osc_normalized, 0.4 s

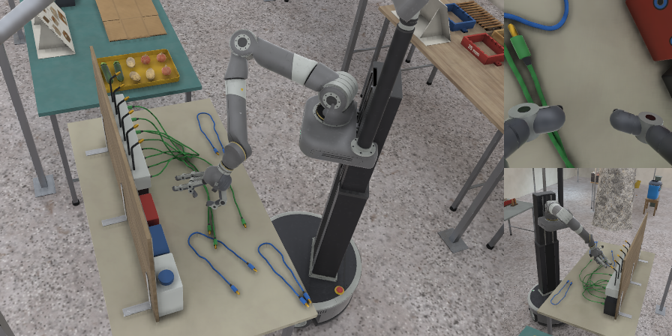R 504 252 871, 43 28 -86, 90 -14 41, 44, tips 0 -35 158, 30 114 166, 0 32 160, -30 125 157. Base. Camera 231 1498 2454, 5 -68 -73, -98 -17 9

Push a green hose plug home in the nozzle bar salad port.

[-0.124, 0.089, -0.031, -0.040, 0.055, 0.086, 0.43, 0.000, 0.000, 0.000, 0.000, 0.000, 0.000, 0.000, 0.000, 0.000, 0.000, 0.000, 0.000, 0.000, 0.000, 0.000]
